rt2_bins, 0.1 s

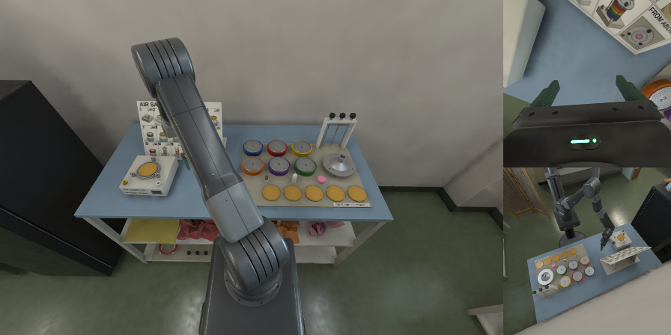R 551 258 866, 0 0 -100, 61 -79 0, 110. Base. Head 1 49. Camera -90 3 1571, 65 1 -76, 2 -100 0

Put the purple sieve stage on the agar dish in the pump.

0 130 109 127 128 128 122 0 128 128 128 128 128
